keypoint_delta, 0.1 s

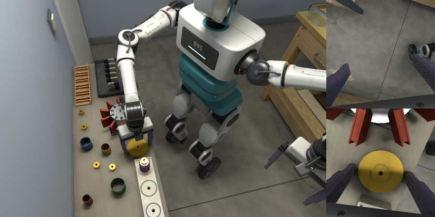R -79 933 486, 0 100 0, 92 0 40, 104. L 399 685 244, 0 100 0, -62 0 79, 128. Base. Camera 1812, 3 80 60, 100 -4 0

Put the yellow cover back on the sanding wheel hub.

R500506500500499500500500500 L500500500 B500500500
